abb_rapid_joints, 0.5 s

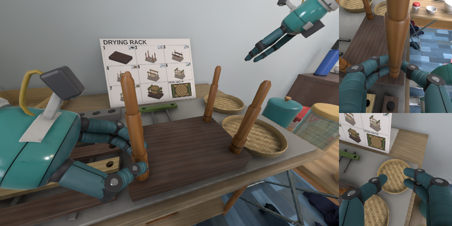R joints 27 79 -8 104 81 -63 94, 521 -406 218, 60 22 -76, 35 -94 0, 29, tips 0 -24 146, 12 23 147, -12 23 147. L joints 33 43 -40 128 -111 61 -110, 317 -4 102, 6 -77 -64, -100 -7 -1, 17, tips 0 16 145, 12 -17 146, -12 -18 146. Torso joints 487. Base. Head -16 33. Camera 194 -24 264, 81 -23 -55, -27 -96 0
T_ROB_R: MoveAbsJ [26.7,79.2,-8.1,104.3,80.6,-62.6,94.0], vmax, fine, tool0;
T_ROB_R: g_MoveTo 29.4;
T_ROB_R: Set_thumb [0.0,-23.7,145.6];
T_ROB_R: Set_index [11.5,22.8,146.6];
T_ROB_R: Set_middle [-11.5,22.8,146.6];
T_ROB_L: MoveAbsJ [33.0,43.4,-40.1,128.1,-110.8,60.8,-110.3], vmax, fine, tool0;
T_ROB_L: g_MoveTo 16.8;
T_ROB_L: Set_thumb [0.0,16.5,144.8];
T_ROB_L: Set_index [11.5,-17.0,146.1];
T_ROB_L: Set_middle [-11.5,-17.9,146.0];
Set_torso [486.7];
Set_base [0.0,0.0,0.0];
Set_head [-15.6,33.2];

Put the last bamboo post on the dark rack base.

T_ROB_R: MoveAbsJ [26.8,79.2,-8.2,104.3,80.5,-62.7,94.1], vmax, fine, tool0;
T_ROB_R: g_MoveTo 29.9;
T_ROB_R: Set_thumb [0.0,-23.9,145.6];
T_ROB_R: Set_index [11.5,23.2,146.7];
T_ROB_R: Set_middle [-11.5,23.2,146.7];
T_ROB_L: MoveAbsJ [30.8,43.9,-39.7,127.3,-109.5,58.1,-113.6], vmax, fine, tool0;
T_ROB_L: g_MoveTo 1.9;
T_ROB_L: Set_thumb [0.0,1.7,138.6];
T_ROB_L: Set_index [11.5,-5.7,141.6];
T_ROB_L: Set_middle [-11.5,-6.5,142.3];
Set_base [0.0,-0.2,0.0];
